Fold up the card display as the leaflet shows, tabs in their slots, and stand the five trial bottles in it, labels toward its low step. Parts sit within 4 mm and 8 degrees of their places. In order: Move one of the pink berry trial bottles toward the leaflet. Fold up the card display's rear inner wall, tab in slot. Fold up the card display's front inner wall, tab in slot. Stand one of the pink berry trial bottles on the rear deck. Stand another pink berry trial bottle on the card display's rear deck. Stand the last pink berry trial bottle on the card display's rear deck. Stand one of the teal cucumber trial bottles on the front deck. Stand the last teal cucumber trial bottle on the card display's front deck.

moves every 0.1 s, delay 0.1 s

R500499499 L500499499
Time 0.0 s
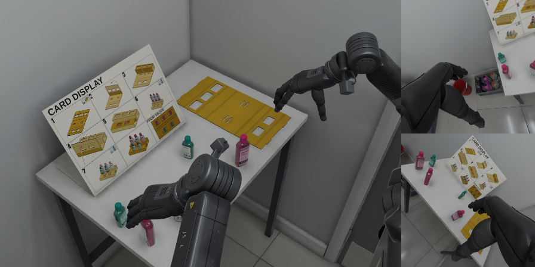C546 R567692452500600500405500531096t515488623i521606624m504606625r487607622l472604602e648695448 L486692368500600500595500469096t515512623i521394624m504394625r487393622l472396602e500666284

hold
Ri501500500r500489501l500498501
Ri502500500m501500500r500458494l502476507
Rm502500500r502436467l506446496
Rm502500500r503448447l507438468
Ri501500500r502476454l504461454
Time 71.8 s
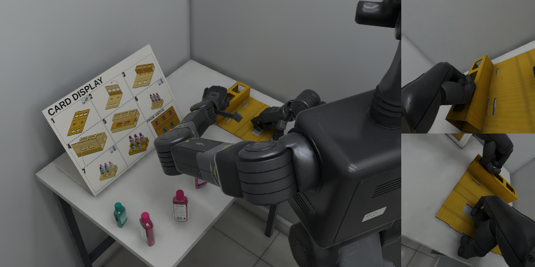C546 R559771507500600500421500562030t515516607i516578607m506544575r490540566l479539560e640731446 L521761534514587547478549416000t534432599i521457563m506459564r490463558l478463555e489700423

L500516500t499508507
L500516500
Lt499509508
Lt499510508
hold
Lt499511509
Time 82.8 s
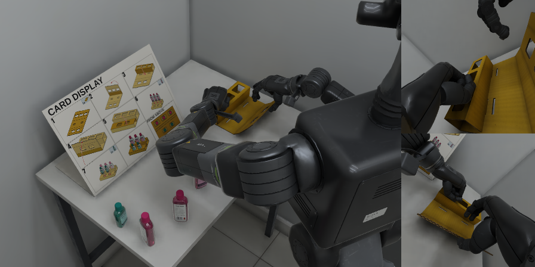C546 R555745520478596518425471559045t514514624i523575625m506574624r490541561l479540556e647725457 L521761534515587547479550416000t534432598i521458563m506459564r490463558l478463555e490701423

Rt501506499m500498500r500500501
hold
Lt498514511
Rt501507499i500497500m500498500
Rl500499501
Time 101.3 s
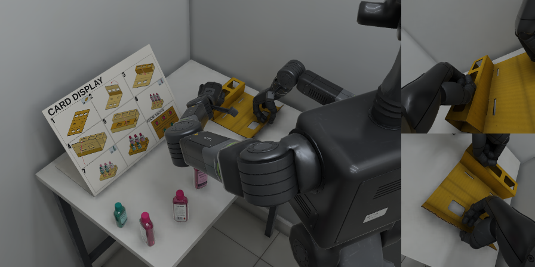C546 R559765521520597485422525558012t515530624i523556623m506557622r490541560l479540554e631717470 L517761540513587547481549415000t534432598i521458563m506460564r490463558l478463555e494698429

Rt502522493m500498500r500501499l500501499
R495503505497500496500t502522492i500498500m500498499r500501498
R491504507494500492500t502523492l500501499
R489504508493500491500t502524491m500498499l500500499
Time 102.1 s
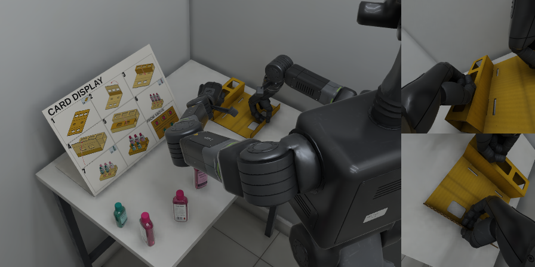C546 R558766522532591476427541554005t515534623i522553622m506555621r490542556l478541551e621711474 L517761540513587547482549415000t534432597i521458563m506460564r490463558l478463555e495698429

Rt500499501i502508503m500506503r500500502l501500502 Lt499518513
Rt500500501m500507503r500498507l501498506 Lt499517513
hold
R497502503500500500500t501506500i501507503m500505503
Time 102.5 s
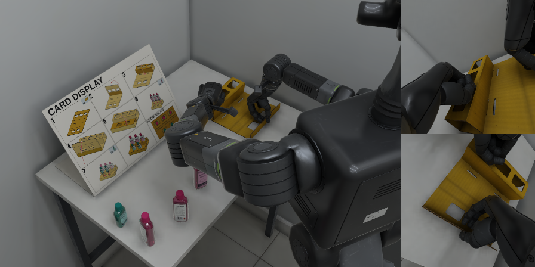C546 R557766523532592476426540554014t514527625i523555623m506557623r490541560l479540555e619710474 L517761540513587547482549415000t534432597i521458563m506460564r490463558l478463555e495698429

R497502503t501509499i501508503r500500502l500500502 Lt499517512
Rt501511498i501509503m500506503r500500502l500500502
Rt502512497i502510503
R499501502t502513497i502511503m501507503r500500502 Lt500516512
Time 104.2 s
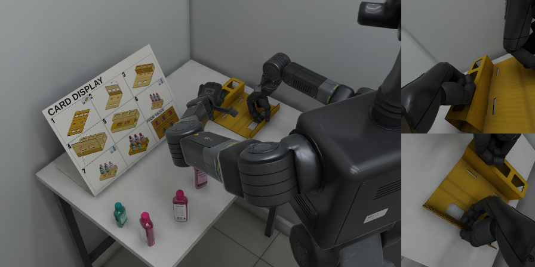C546 R557765523533591475427541554012t515531625i523558624m506559625r490540566l479539560e618709475 L517761540513587547482549415000t534432597i521458563m506460564r490463558l478463555e495698429

R494503507t501514495i503518503m501510503 L500521499
R492503508i503519503
R491502508t501513495i503521503m501513503
R491501506502500504500t501511496i503523503m500514503 Lt500515511
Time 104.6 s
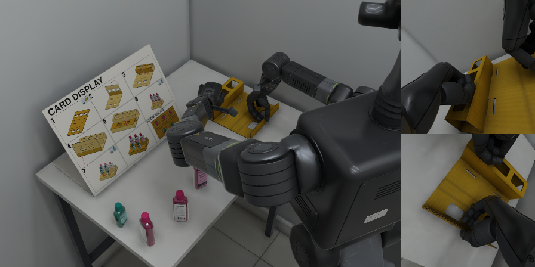C546 R557765524534591475427542554014t515531625i523559624m506560625r490540566l479539560e617708475 L517761540513587548482549415000t534432597i521457563m506460564r490463558l478463555e495698429

R493500505505500507500m500514503
R495502504506500509500i503522503m500512503
R495503504507500509500t501512496i502522502m500512502
R494504505506500509500t501510496i501521501m500511501
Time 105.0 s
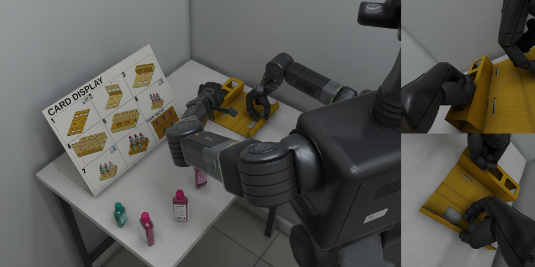C546 R555764525525595481424531556027t515527625i524568626m506569626r490540566l479539560e621711474 L516761540513587548482549415000t534432597i521457563m506460564r490463558l478463555e495698429

R493505505505500508500t501511497i501517501
R492505506504500506500t502508497i500513499m500508499
R492504507504500506500i500509500m500506500
R492503507i500509499m500504499
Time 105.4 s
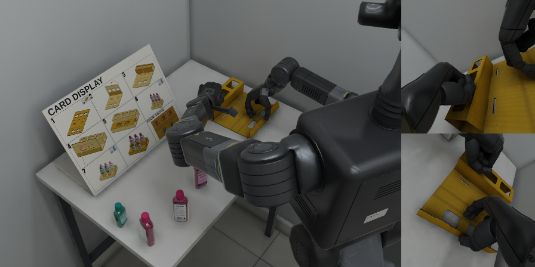C546 R553764526516598488421520558046t514519624i524581627m506579626r490540566l479539560e626714471 L516761540513587548482549415000t534432597i521457563m506460564r490463558l478463555e495698429

R495504504501500502500t501512499i499493499m500497499
Rt501521497i499484498m500490498r500500498l500501498
R496503503t503533493i498478497m500484497r500500497l500500497
Rt504540488i498480496m500484495
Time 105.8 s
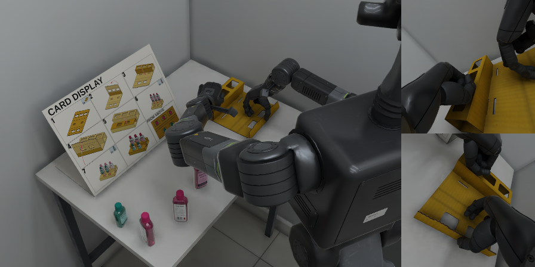C546 R553765526514598489421518558044t514515625i524574625m506575625r490541565l479539559e626715471 L516761540513587547482549415000t534432597i521457563m506460564r490463558l478463555e495698429

Rt504537489r500500497l501500497
Rt501500500i501509502m500506503r500500502l500500502
Rt500494501l500500502
R495502504501500501500t500488503r500500502
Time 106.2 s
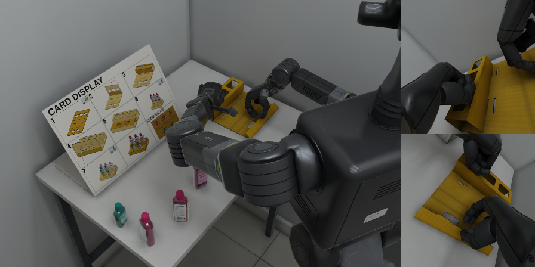C546 R552765526514598490421517558023t515528623i523565624m506567623r491540563l479539557e626715471 L516761540513587547482549415000t534432597i521457563m506460564r490463558l478463555e495698429

R497503503502500502500t500489501i501507501m500506501r500500502l500500502
R497503504503500504500t501495500i500502500m500502500
R497504504503500505500t501492500i500507500m500507500l500500501
R495504505503500505500t501500500i500502500m500502500
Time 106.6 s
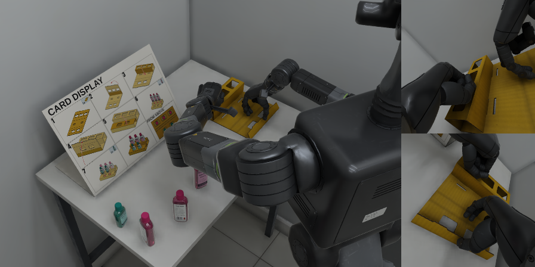C546 R551764527511599492420513559048t514512625i524574625m506574626r491540566l479539560e626715471 L516761540513587547482549415000t534432597i521457563m506460564r490463558l478463555e494698429

R494505506503500505500t501498500i500507500m500507500
R494506506504500505500t502498500i500507500m500507500
R495507505504500506500t502501500
R497507504504500506500t501505500
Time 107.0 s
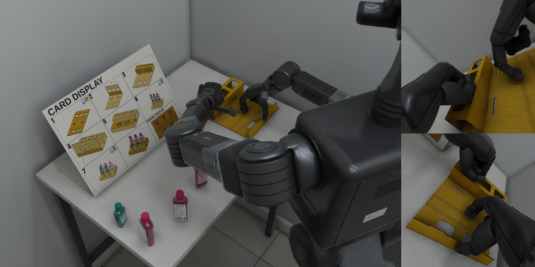C546 R549765529505600497419506559066t515501624i524582625m506582626r490540566l479539560e627716470 L516761540513587547482549415000t534432597i521457563m506460564r490463558l478463555e495698429

R499509503t502508500
R499511503t502510500
R499512502t501510500
R500512501t501511500 Lt499515511
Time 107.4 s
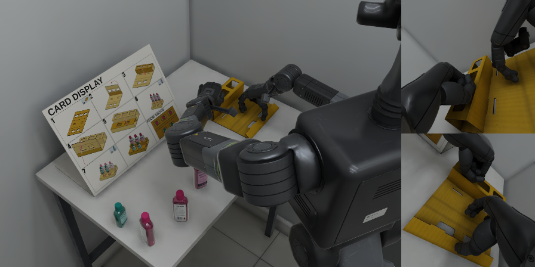C546 R548766529501600499419502559066t515504624i524584625m506584626r491540566l479539560e628717468 L516761540513587547482549415000t534432597i521457563m506460564r490463558l478463555e495698429

Rt501511500
R501511501t501508501i500499500m500498500
Rt500511501i500496500m500496499r500500497l500500498
Rl501500497
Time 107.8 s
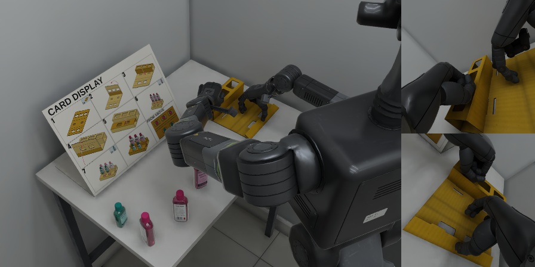C546 R548766529501600499419501559065t515504624i524583625m506584625r491540566l479539560e627717468 L516761540513587548482549415000t534432597i521457563m506460564r490463558l478463555e495698429

Ri500498500
R501511501t501510500r500500497l501501497 Li499500500
Rt501508500i500501500m500501500
R500511502t501507500
R499511503m500502501r499501499l500500499
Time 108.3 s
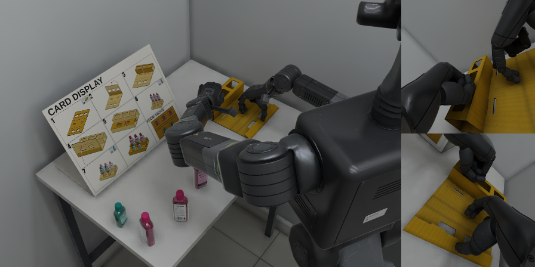C546 R548766529501600499419502559062t515504624i524581625m506581625r491540561l479540555e627717468 L516761540513587548482549415000t534432597i520457563m506460564r490463558l478463555e495698429

R498511503t500507501i500502500r499501500l500500501 Lt499515512
Rt500507500r500500501
Rm500502500r500500502l500500502
Rt501510500i500502500m500501500
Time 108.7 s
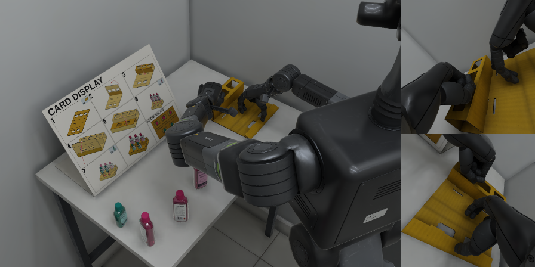C546 R547766530501600499419501559064t515502624i524581625m506581625r490541562l479540556e626717469 L516761540513587548482549415000t534432597i520457563m506460564r490463558l478463555e495698429

Rt501511500i500501500r500501500l501500500
Rt501512500r500500498l500500499
Rl500500498
Rr500500498
Rr500501498l500501498
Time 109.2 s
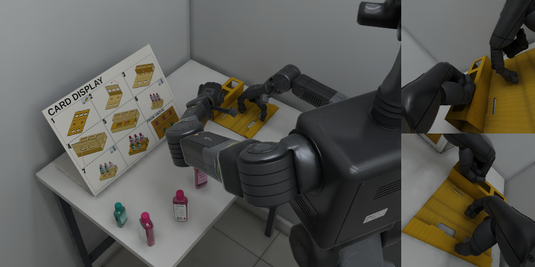C546 R547766530501600499419501559064t515502624i524581625m506582625r490541561l478540555e626717469 L516761540513587548482549415000t534432597i520457563m506460564r490463558l478463555e495698429

hold
R503508500501500502500
R507505496503500504500
R511500493505500507500
R512495493506500509500t501505501i500503500m500502500r500497504l501497504 Li500500499
